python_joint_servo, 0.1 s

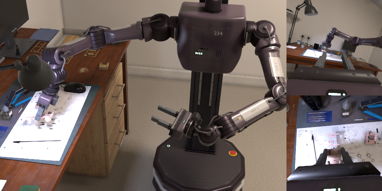R joints 58 75 -45 65 -84 -35 156, 474 -679 72, 12 -42 -90, -99 -12 -7, 44. L joints 55 18 -71 72 -19 53 -116, 501 -170 160, -21 -95 23, -94 26 21, 51. Torso joints 573. Camera 1766 17 1064, -83 -16 -54, -19 98 0
right.servo_j([1.009, 1.308, -0.791, 1.127, -1.465, -0.615, 2.715])
right.gripper.move(0.044)
left.servo_j([0.965, 0.310, -1.248, 1.259, -0.326, 0.922, -2.020])
left.gripper.move(0.051)
torso.move(0.573)

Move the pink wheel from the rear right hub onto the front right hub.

right.servo_j([1.072, 1.258, -0.898, 1.046, -1.442, -0.710, 2.730])
right.gripper.move(0.035)
left.servo_j([0.966, 0.311, -1.246, 1.262, -0.326, 0.921, -2.018])
torso.move(0.572)
